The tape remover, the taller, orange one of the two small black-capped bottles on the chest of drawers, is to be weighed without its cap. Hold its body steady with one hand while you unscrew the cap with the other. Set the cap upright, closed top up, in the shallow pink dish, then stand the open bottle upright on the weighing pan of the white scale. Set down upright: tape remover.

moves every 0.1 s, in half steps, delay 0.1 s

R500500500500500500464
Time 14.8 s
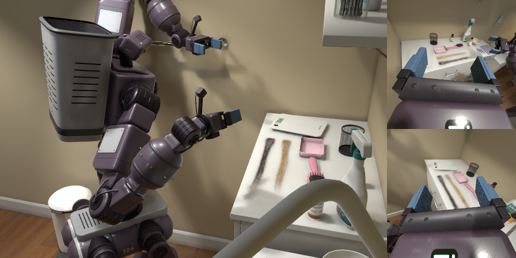C526 R527628535570506571567461437094e431685493 L521599644573507432432500427094e432537708

R496504491491494496500 L502504498502500502500
R491510475478488490500 L505510495503500504500
R494518456463478485500 L510516490505500505500
R500524445450472481500 L512520488507502507500
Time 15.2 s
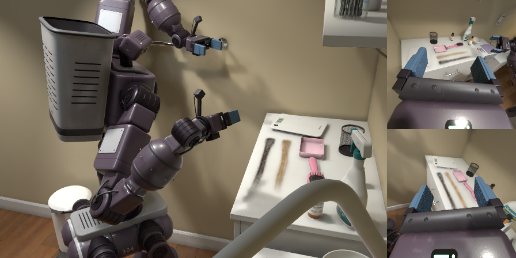C526 R525630531567510573568452445081e432685493 L521600643573509432432500427094e433537707

R511528441443466476500 L514522487508502509500
R522528443443466476500 L514524487508500511500
R535528445443466476500e563468468 L514524487508500511500
R545528445441466476500 L514524485510502510500
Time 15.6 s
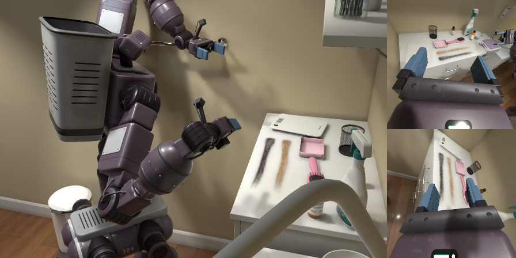C526 R528635520553531579567427484058e439682489 L524605640572517433432500427094e436537704

R555528447440466474500 L512524486510502508500
R562526448440466474500 L512526488510500508500
R566526447440466474500 L510526488508500509500
R567526445440466474500 L510526488508500511500
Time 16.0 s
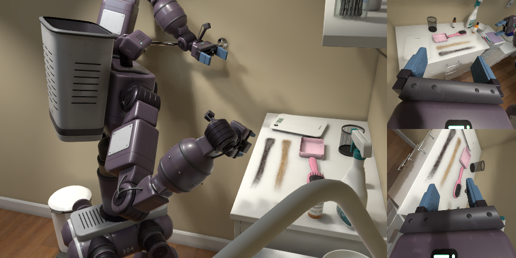C526 R539640509542554573551419531058e452674482 L526610637570526433431501428094e440537699

R569526447440466474500 L508528488508502511500
R569524447440468474500 L506528489510502508500
R569524447438468475500 L506528487510502508500
R571524444438468475500 L506528487508500509500
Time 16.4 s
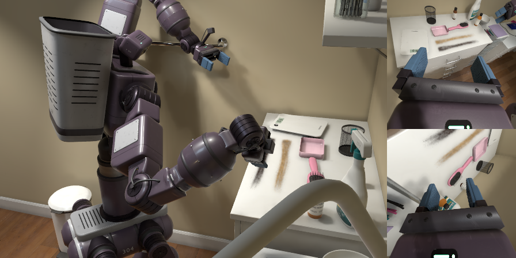C526 R553645498538574556525434571058e464664478 L528615635567534434430500429094e444537696

R571524444440466474500 L504530487508500511500
R573524444440466474500 L502532489508500511500
R569520447442468474500 L500532490510502508500
R564518450447472475500 L498530490507502507500
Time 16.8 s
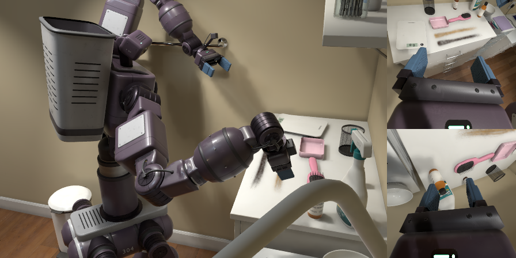C526 R568650487541585532496467594058e472655476 L529621632564543436430500429094e447538692

R555514457456476480500 L499524492507500507500
R546512465462480483500 L499520494505500507500
R531508478475486488500 L499512496
R514504489
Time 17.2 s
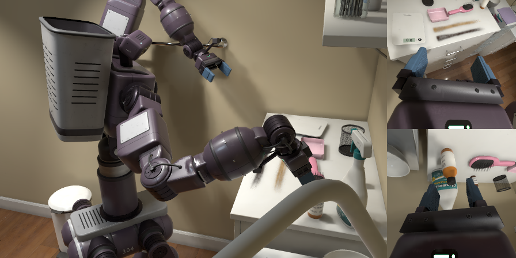C526 R578653479548586514478497597058e477650476 L528626631562548438429500429094e450539688

R504500497497500496500
R500500500
L500500500
R504502501
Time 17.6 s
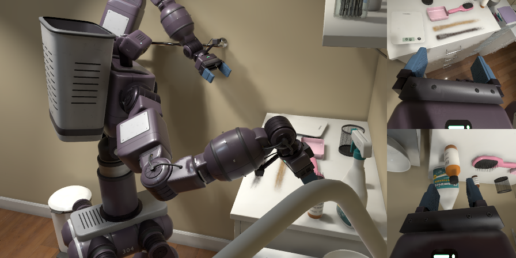C526 R579653478550586512477500597058e477650476 L528627631562548438429500429094e450539688

R517510505
R532518510
R541524513
R543528512
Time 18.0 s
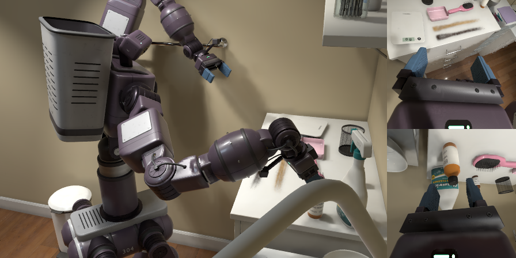C526 R583655479550586512477500597058e479650477 L528627631562548438429500429094e450539688

R537528512
R530526509
R521522504
R515516503
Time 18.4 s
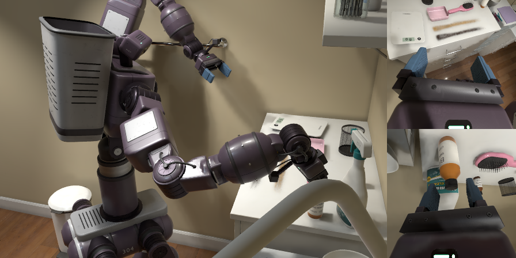C526 R590661481550586512477500597058e484650478 L528627631562548438429500429094e450539688

R506510501
hold
R500500500
hold
R500500500500500500460
R500500500500500500460
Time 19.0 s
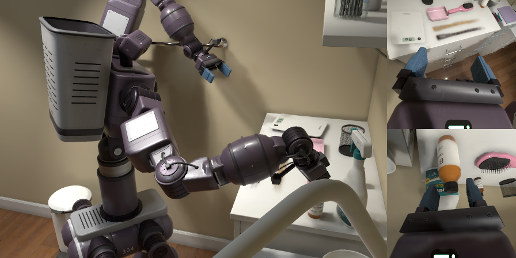C526 R592662481550586512477500597058e486651479 L528627631562548438429500429094e450539688

R500500500500500500460
R500500500500500500460
R500500500500500500466
hold
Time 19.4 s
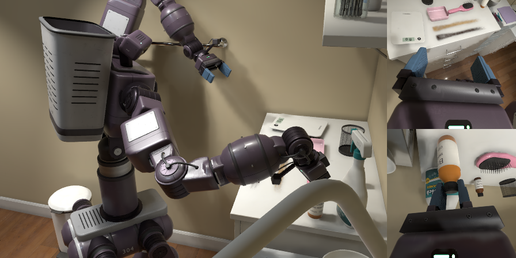C526 R592662481550586512477500597024e486651479 L528627631562548438429500429094e450539688

hold
R498488502
R496468509
R491446526500496500500
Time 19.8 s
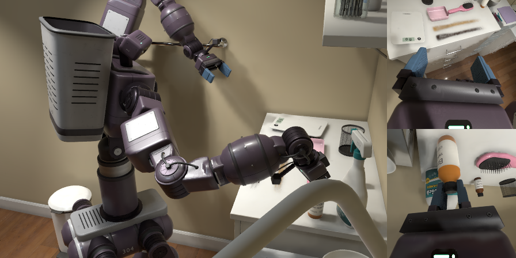C526 R592662481550586512477500597024e486651479 L528627631562548438429499429094e450539688

R484436548502492502500
R483446574507484503500e508480499
R484472601511476504500e511490502 Le501502506
R485494619513470506500
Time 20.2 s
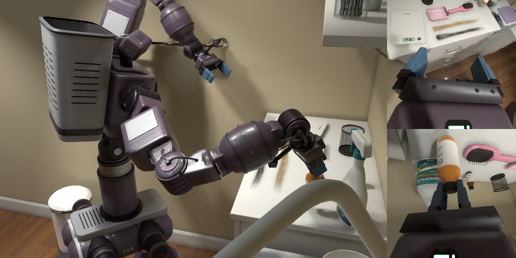C526 R589651490549586516472498596024e487647478 L528627631562548438429500429094e450539688

R486504625513470506500
R486504625513468504500
R484506623513468504500
R484506623513468506500
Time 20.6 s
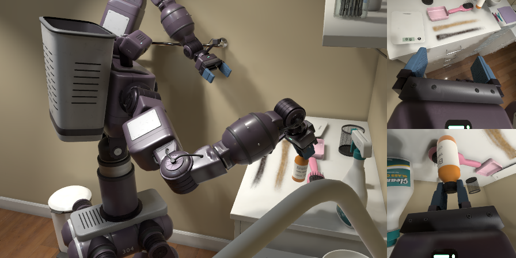C526 R586651514541585532453489588024e490648480 L528627631562548438429499429094e450539689

R484506625513468506500
R484504625515468505500
R484502625515468503500e540500521
R482500623515468503500e543494523
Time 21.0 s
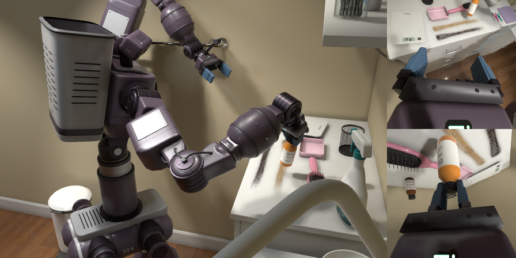C526 R583652539529583547436480574024e497649483 L528627631562548438429499429094e450539689

R480498622513470504500
R475492620513472504500
R471486619511474504500
R464476614511476504500
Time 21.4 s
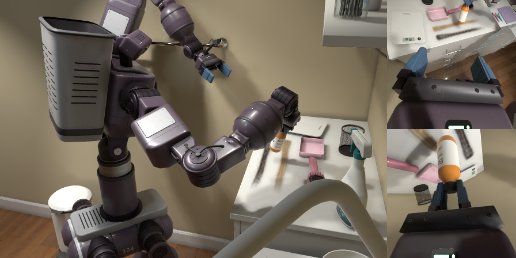C526 R579651563516579559423473557024e506647488 L528627631562548438429500429094e450539689

R460468611509478504500
R453458606509482502500
R449450601506486501500
R444444592506490501500
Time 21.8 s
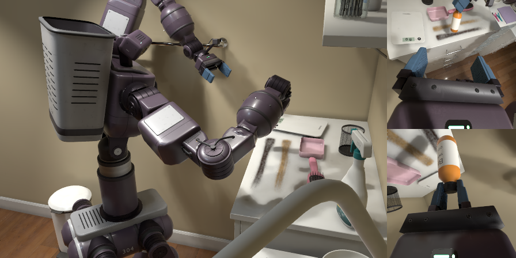C526 R571646585505576565416468544024e517645495 L528627631562548438429500429094e450539689

R440436584504492501500
R437432579
R437426575
R436426571
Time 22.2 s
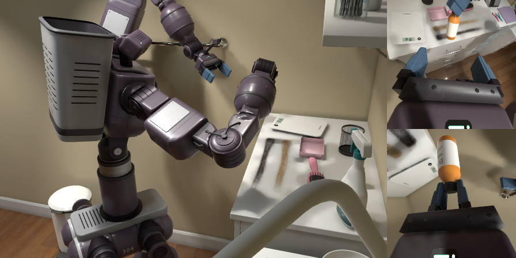C526 R559634602501575566414467538024e526639502 L528627631562548438429500429094e450539689

R435426569
R434430571
R432438574
R433454569
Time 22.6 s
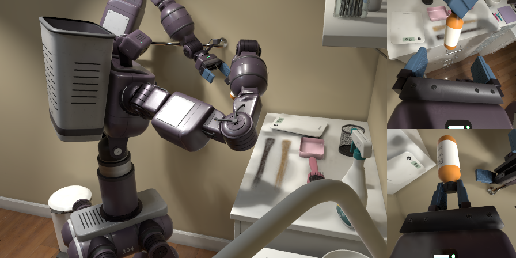C526 R546620616501575566414467539024e535631512 L528627631562548438429500429094e450539689

R440470560
R450484548
R460492538
R476498525
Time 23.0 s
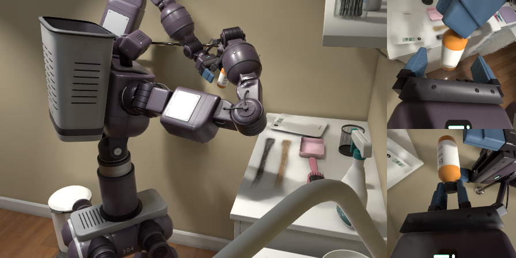C526 R534613629501575567414467539024e544626526 L528627631562548438429499429094e450539689

R490500512
R498500502
hold
hold
